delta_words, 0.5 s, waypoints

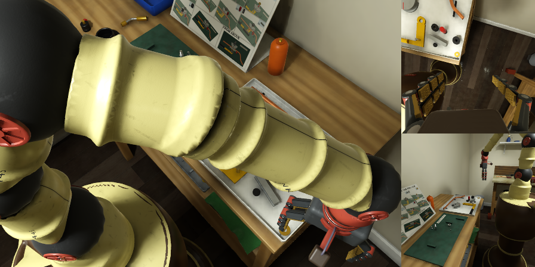R 184 709 162, 0 100 0, 85 0 -53, 122. Camera 943, -6 86 50, 100 7 0

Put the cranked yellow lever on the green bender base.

R left 81 down 41 away 112 ccw 29 close 67
